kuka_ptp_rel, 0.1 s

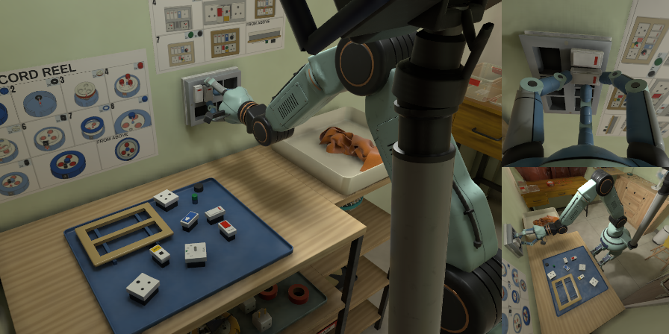R joints 3 22 104 -3 -47 29, 711 -23 240, 100 0 0, 0 -44 90, 26, tips 0 -31 147, 25 18 146, -1 2 138. Torso joints 149. Base. Camera -199 530 663, 68 -51 -53, -59 -81 1

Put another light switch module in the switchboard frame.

PTP_REL {A1 -0.02, A2 0.23, A3 -0.48, A4 0.02, A5 0.24, A6 -0.01}
GRIP(11.1)
